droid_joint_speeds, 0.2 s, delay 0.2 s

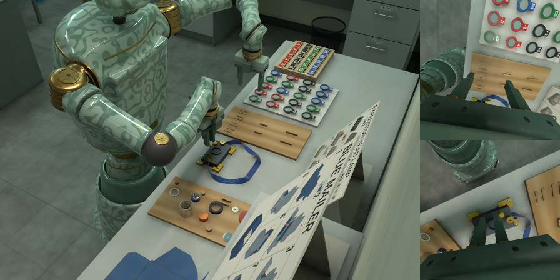R joints 84 8 -91 107 110 -111 -35, 362 36 65, 1 0 -100, 18 98 1, 18. L joints 103 67 -94 127 126 -108 3, 393 285 152, 0 0 -100, 100 -1 0, 68. Torso joints 299. Base. Camera 898 -881 1049, -37 63 -68, 87 49 -2

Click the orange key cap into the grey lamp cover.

[-0.13, 0.92, 0.07, 0.74, -0.08, -0.03, -0.44, 0.78, 0.02, 0.00, 0.00, 0.01, 0.02, -0.01, 0.01, 0.38, -0.005, 0.000, 0.000, 0.00]
